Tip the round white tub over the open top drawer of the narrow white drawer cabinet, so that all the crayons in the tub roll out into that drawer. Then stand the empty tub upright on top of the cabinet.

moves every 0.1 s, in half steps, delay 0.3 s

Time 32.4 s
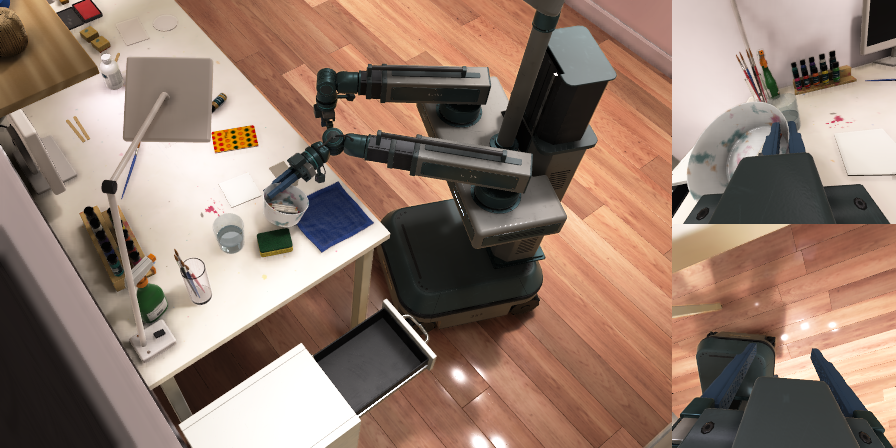C556 R497942633500600500479500598080e522880632 L456893533424521439442518579010e527880567

L545498395500492500500
L537498392500492500500
L533498392500494500500
L531504391504494500500
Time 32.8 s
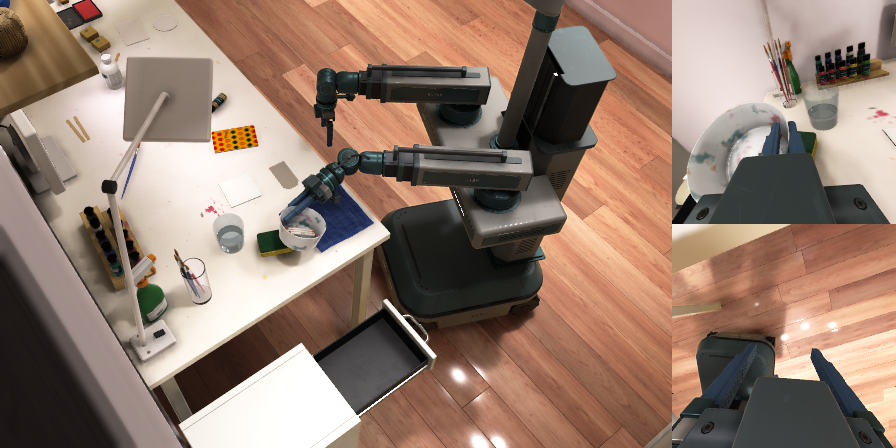C556 R497942633500600500479500598080e522880632 L467893512426521436438519577010e537880552

L532512394511494500500
L536526400521492503500
L541538409530490502500
L545548419535488500500
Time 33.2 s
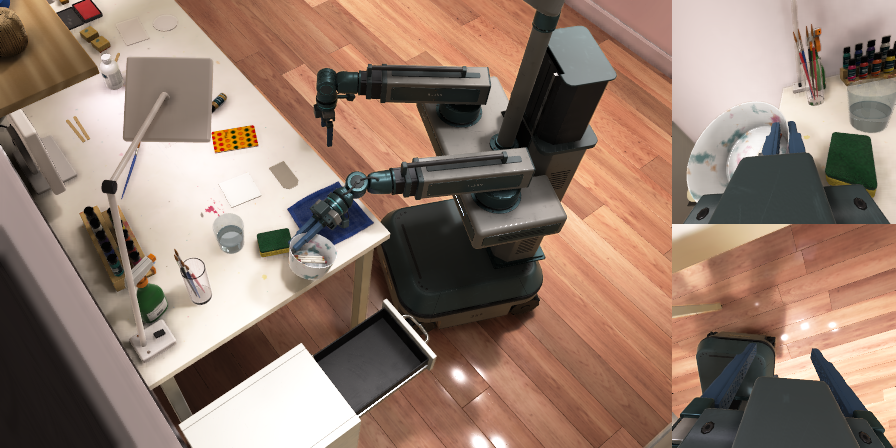C556 R497942633500600500479500598080e522880632 L473894489429522433435517574010e542880536

L547550429535486500500
L551550435537486501500
L555548441537486501500
L558548443535484500500
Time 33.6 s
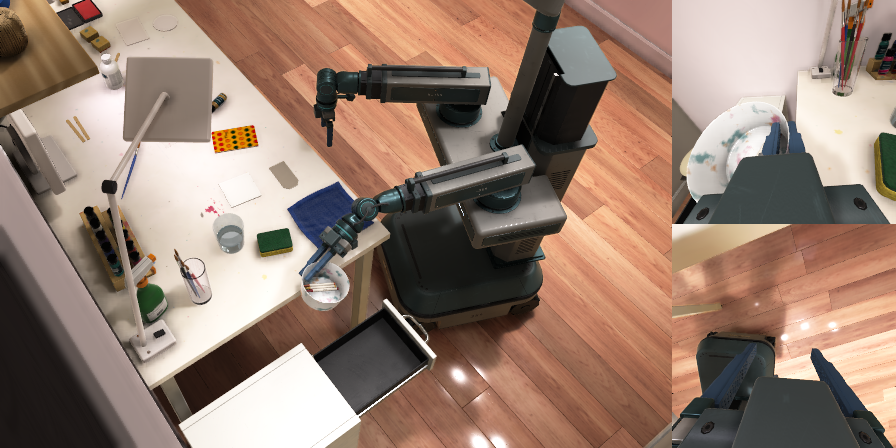C556 R497942633500600500479500598080e522880632 L482902470434536434430501571010e546880521

L560546444536484498500
L560544439533484499500
L557538436531484499500
L546530437525486498500
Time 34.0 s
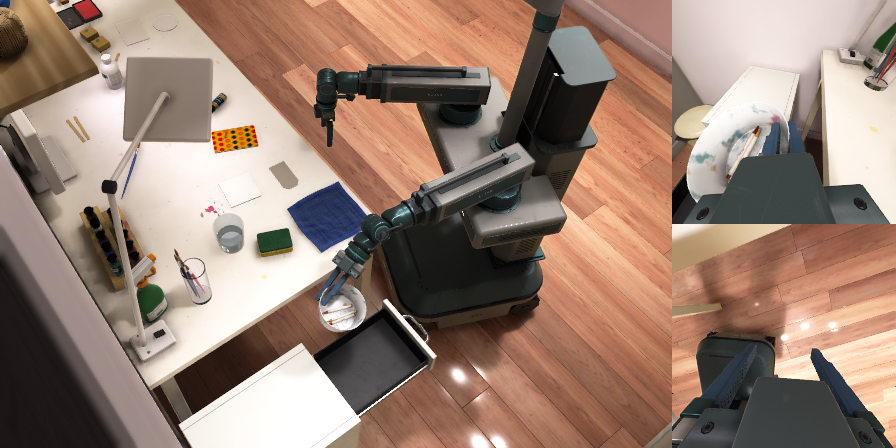C556 R497942633500600500479500598080e522880632 L493913458440552439423483561010e552880509

L535520441516490498500
L524508456507494499500
L517500472
L508498488
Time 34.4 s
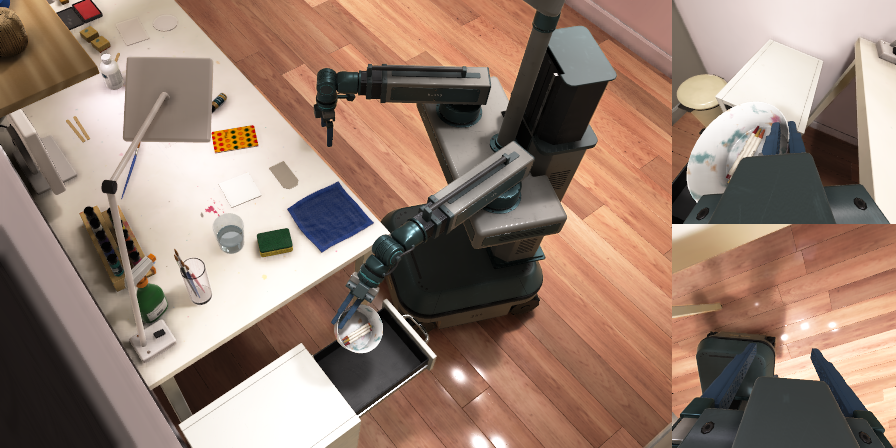C556 R497942633500600500479500598080e522880632 L503920444447565445417472549010e556880495

L502498496500500500500
hold
hold
hold
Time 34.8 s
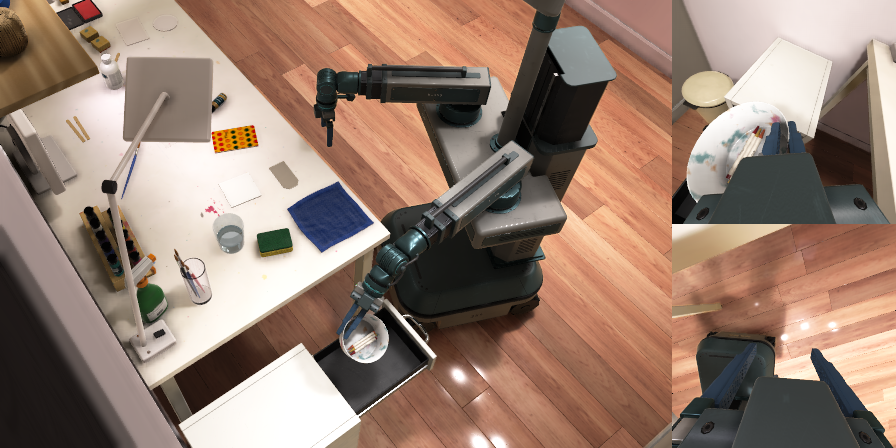C556 R497942633500600500479500598080e522880632 L506921439448566446416472547010e558880489

hold
hold
L501498503
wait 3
R502502501 L500500500
R502512501e500514500 L500510500e500514500
R500526500e500528500 L502526501e500528500
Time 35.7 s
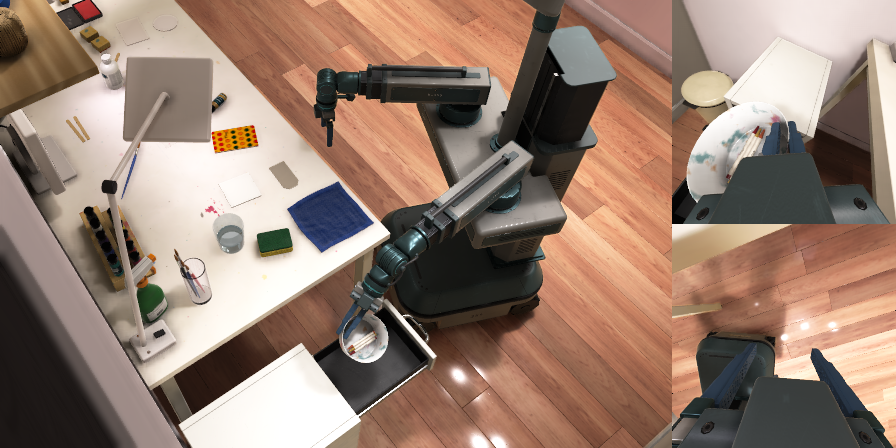C556 R497942633500600500479500598080e522880632 L506921439448566446416472546010e558880489

R500540500e500540500 L502542501e498540499
R500552500e500546500 L502552501e497546497
R502558501e500548500 L500558500e494548495
R502558501e500546500 L500554500e495546496
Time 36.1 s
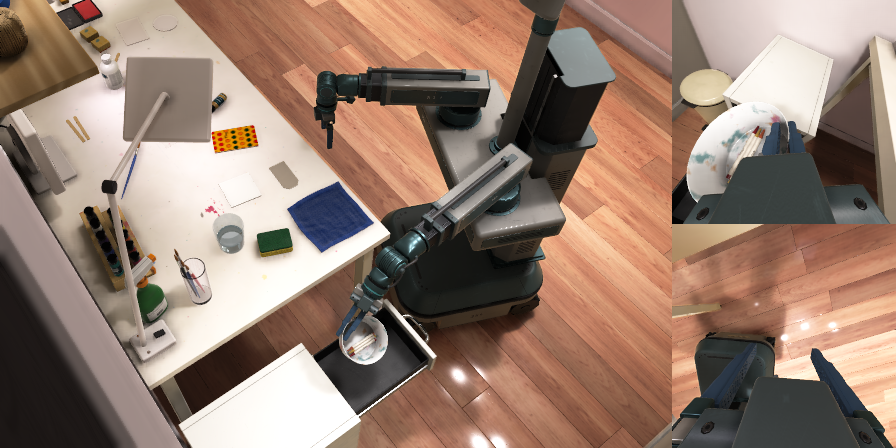C556 R497946633500600500479500598080e522882632 L505925439448566446416472547010e557882489

R502558501e500546500 L502552501e497546497
R500558500e500546500 L502550501e500546500
R500556500e500546500 L502550501e500546500
R500558500e500546500 L502550501e498546499
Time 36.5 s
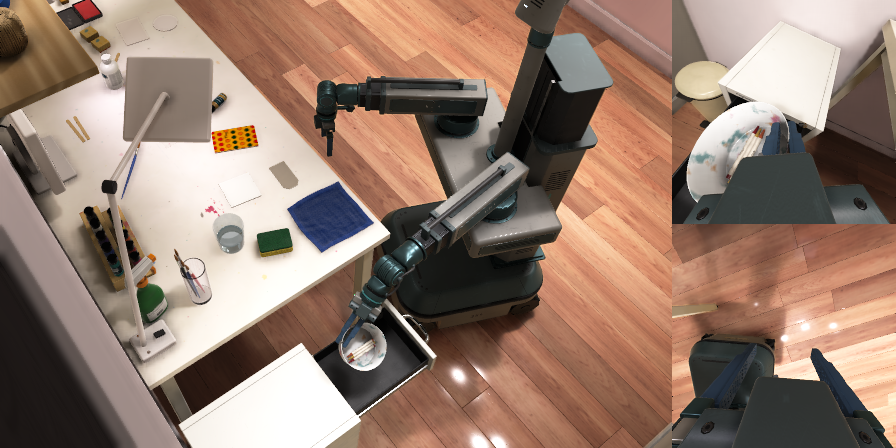C556 R497956633500600500479500598080e523892632 L505936439449567447416472546010e557892489

R502558501e500546500 L502550501e498546499
R502552501e500546500 L500544500e502546501
R502538501e500540500 L500532500e503540503
R500520500
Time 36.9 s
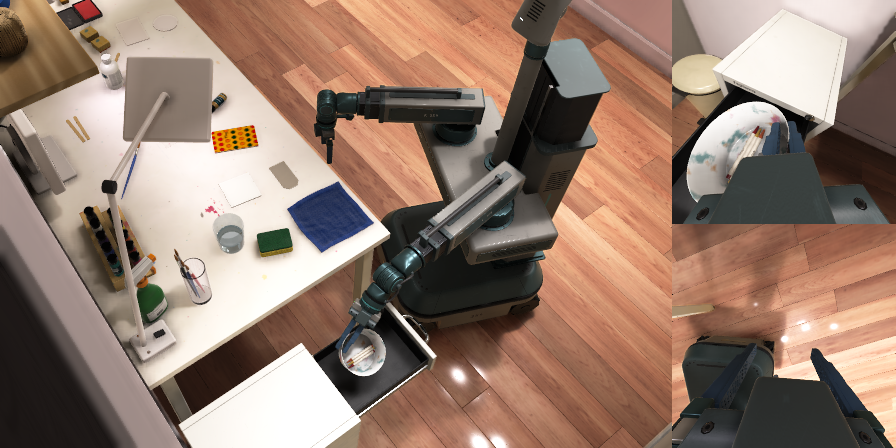C556 R497966633500600500479500598080e522902632 L506946439449567447416472546010e557902489

hold
hold
R502498501
hold
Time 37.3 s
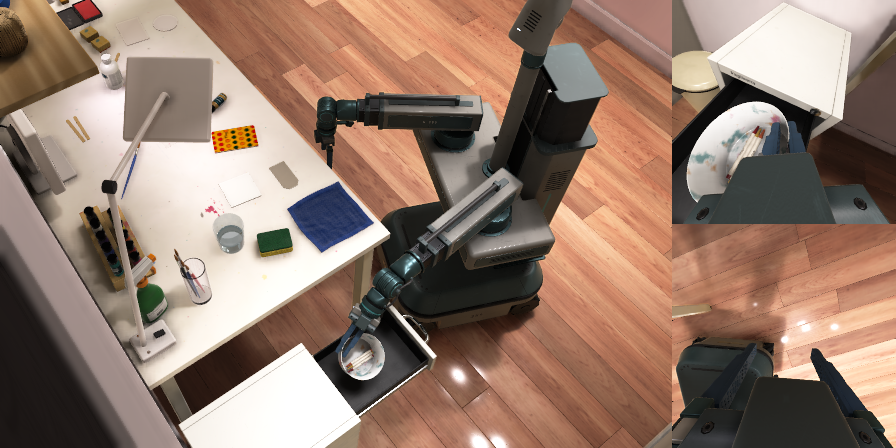C556 R497973633500600500479500598080e522910632 L505952439448566446416472546010e557910489

L502498501
L503498499503498503500
L502498496506494505500
L503498493512488512500
L504498491517482516500
L508496488520480520500
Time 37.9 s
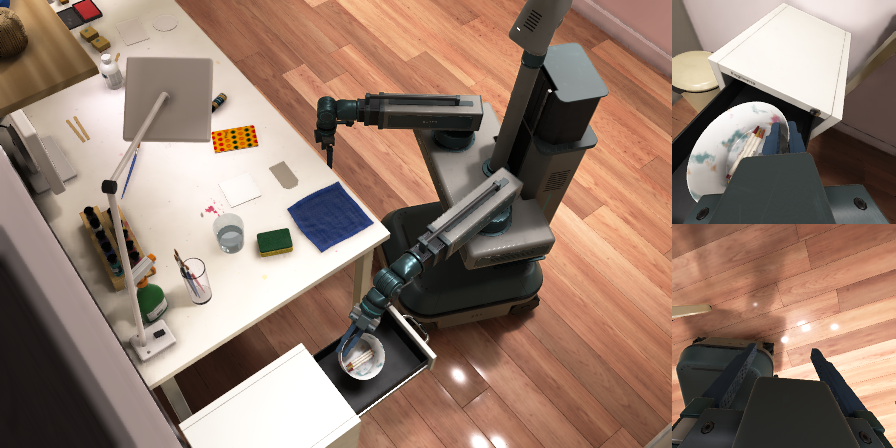C556 R497973633500600500479500598080e522910632 L506952439448566446416471546010e558910489

L508496488521478522500
L508496486521478522500
L508498486521478521500
L510498487521478521500
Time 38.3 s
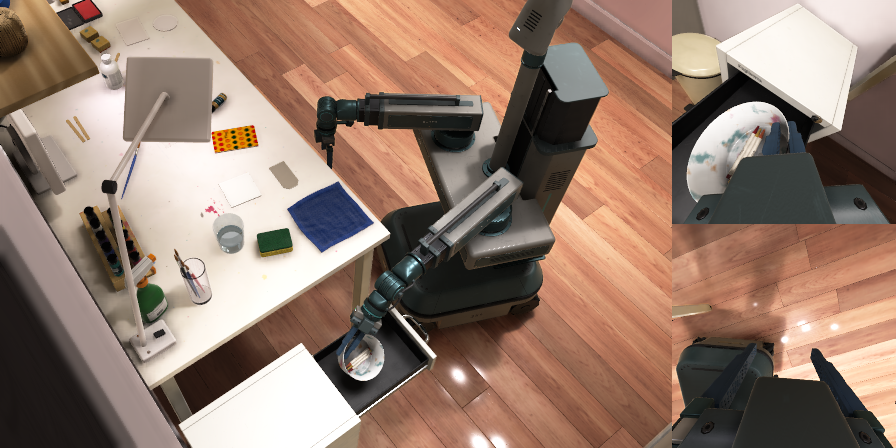C556 R497973633500600500479500598080e522910632 L506952437446566448416457532010e559910487

L510498487523478521500
L510496487523478521500
L510496487521480521500
L512498488522478519500
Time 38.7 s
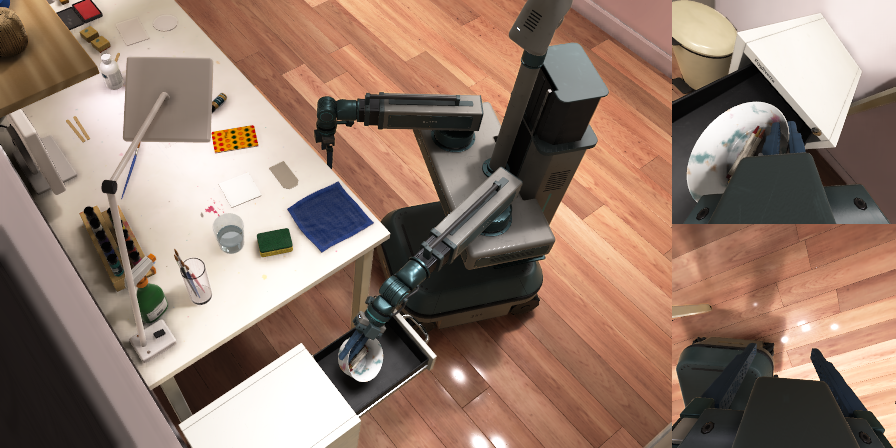C556 R497973633500600500479500598080e523910632 L508952434445566449420441511010e561910484

L512498488524478520500
L512498488524478520500
L511496490524478520500
L513496490524478520500
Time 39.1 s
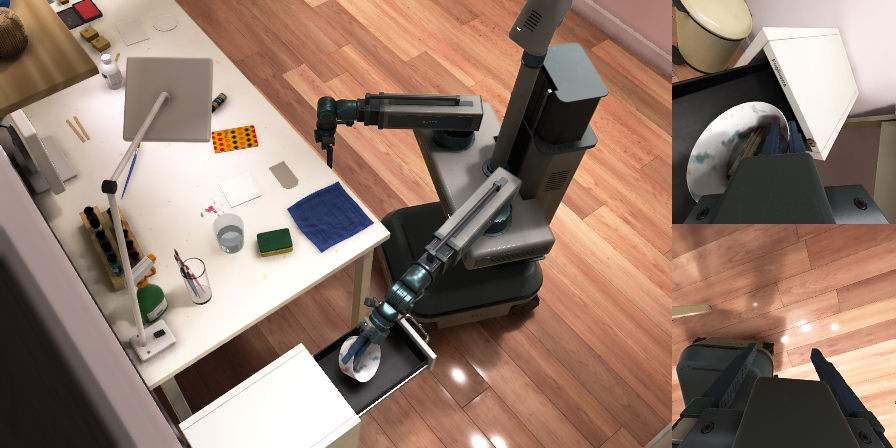C556 R497973633500600500479500598080e522910632 L510952432443566452429430488010e563910480

L513496490524478520500
L513494490524480520500
L513492490521480521500
L515486491520480524500
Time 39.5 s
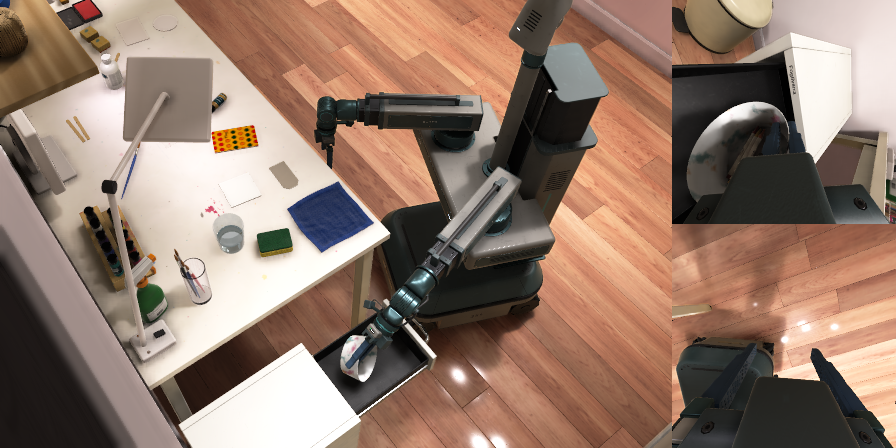C556 R497973633500600500479500598080e522910632 L512952429441566454444425465010e566910477

L515480496519480526500
L515476496518480528500
L515474496516482529500
L513470495516484529500
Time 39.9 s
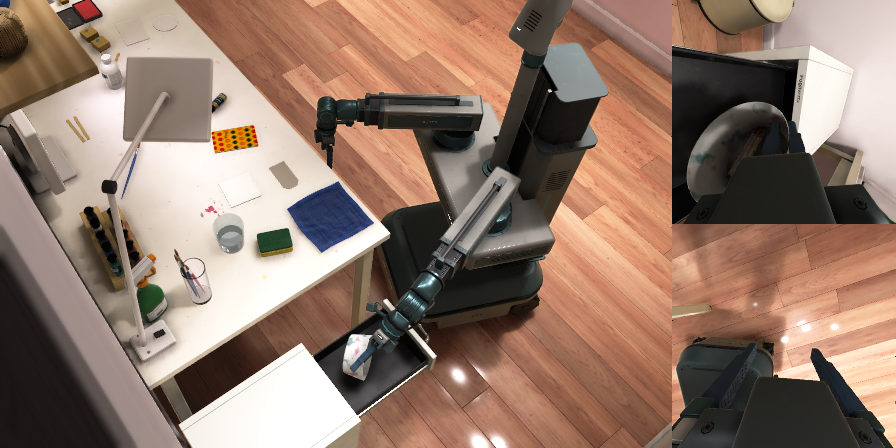C556 R497973633500600500479500598080e522910632 L515950427437564455462425446010e569910475

L514468498515484531500
L512464499515486531500
L512464499515488531500
L509466500514490528500
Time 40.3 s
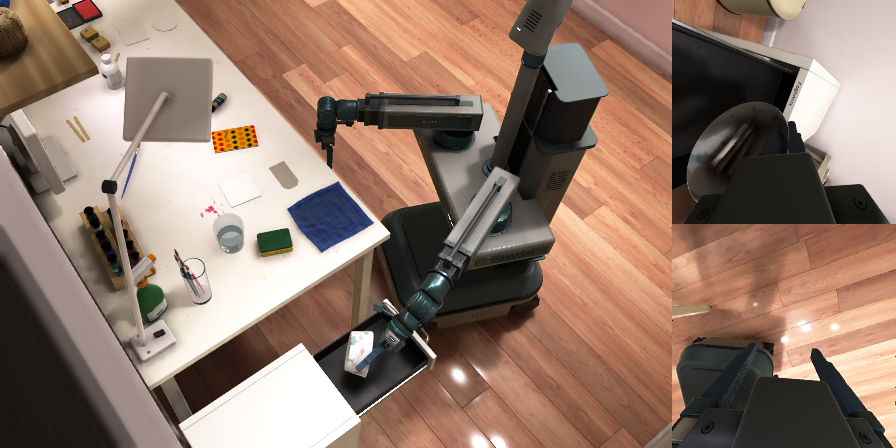C556 R497973633500600500479500598080e522910632 L518946426431556454485427433010e575910475

L507472499510492522500
L504478500506494516500
L503484499504496511500
hold
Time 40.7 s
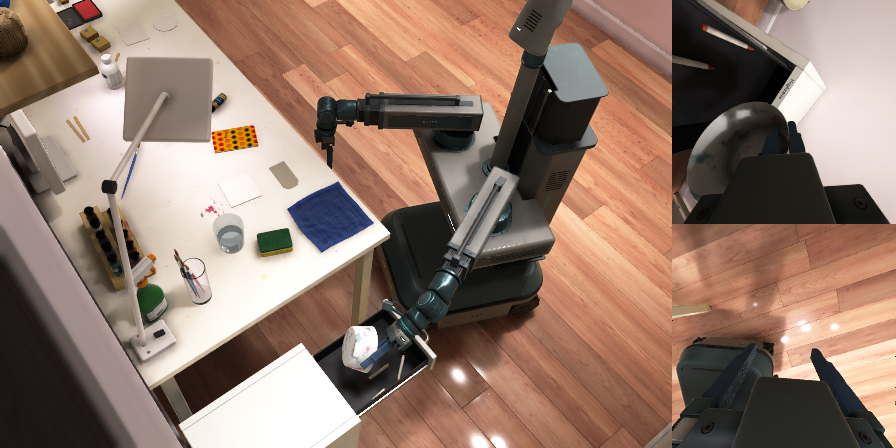C556 R497973633500600500479500598080e522910632 L520939426424546454506434425010e580910476

L502496501
hold
hold
L499498502495504498500
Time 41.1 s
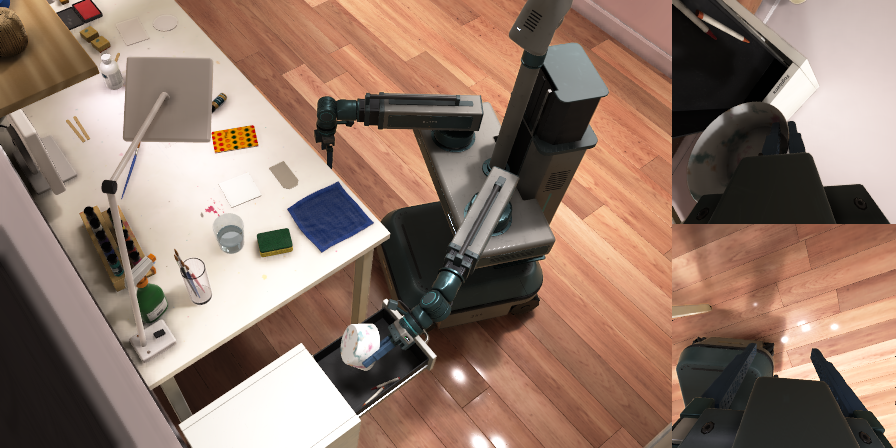C556 R497973633500600500479500598080e522910632 L520936425422541453514438423010e582910477

L497498503488506492500
L494498504478512486500
L490496507469518482500
L488494508460522478500
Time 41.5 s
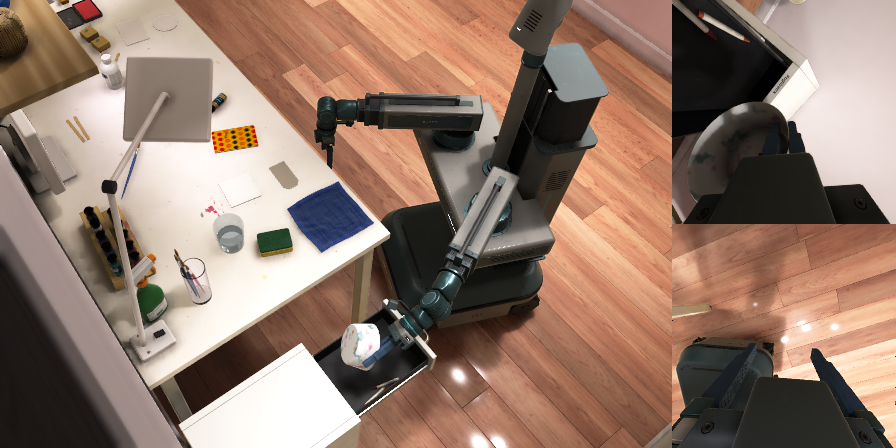C556 R497973633500600500479500598080e522910632 L520936426422541453513437424010e582910477

L484494511453524473500
L483494514449524471500
L482494516449524471500
L480494515449524471500
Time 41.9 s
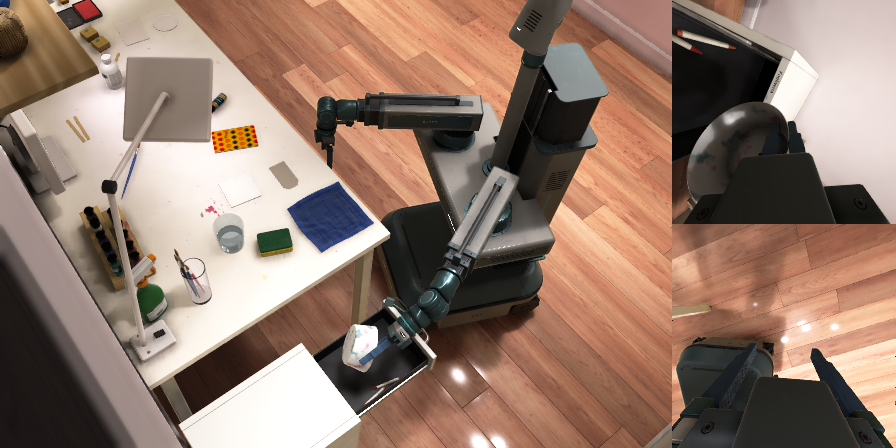C556 R497973633500600500479500598080e522910632 L518936427422541453496421438010e581910477

L479492513449522471500
L479492513449522471500
L479492513449522471500
L476492514450522469500
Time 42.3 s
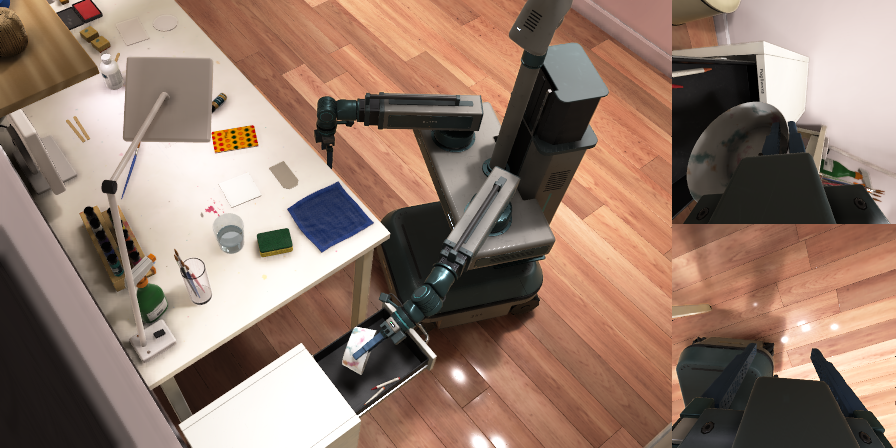C556 R497973633500600500479500598080e523910632 L514935430422540452470409473010e578910480

L476492514448522468500
L478494514450522469500
L480494515450520469500
L480494515451520467500
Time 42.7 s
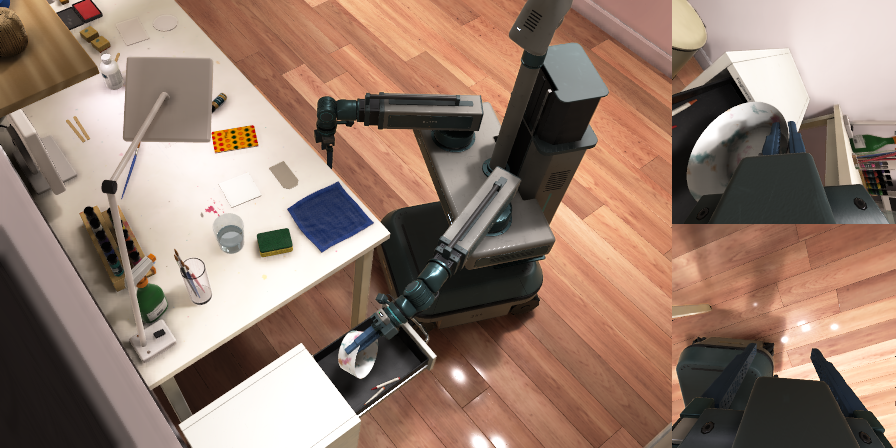C556 R497973633500600500479500598080e523910632 L509934432423538449449415513010e574910483

L482496516449520466500
L482498516452520465500
L479498513452520465500
L461498494452520465500
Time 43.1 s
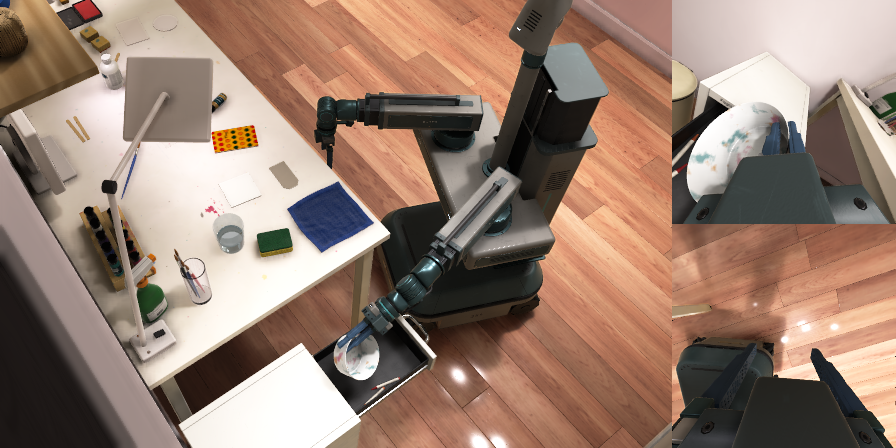C556 R497973633500600500479500598080e523910632 L505934435424537447437440549010e570910487

L441496471452520465500
L418498448456518467500
L407500434461516469500
L407512430477510472500
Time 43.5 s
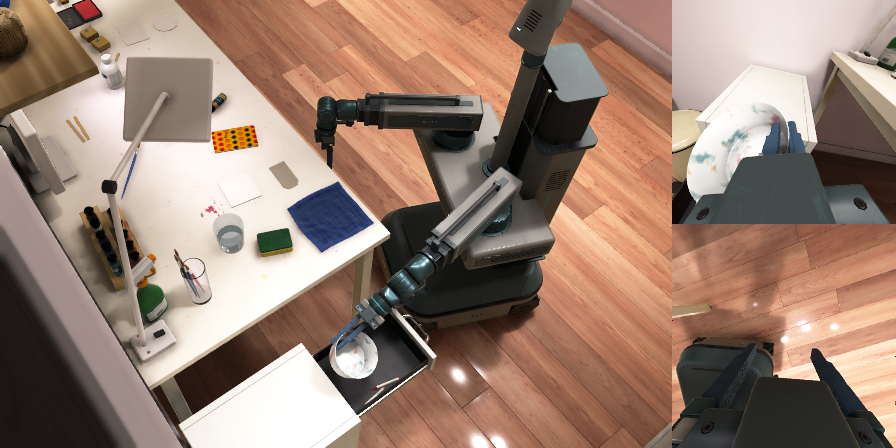C556 R497973633500600500479500598080e523910632 L500934437425537445435478573010e565910488

L414526433493506477500
L431534443505502480500
L448536455510500483500
L468528473510498487500
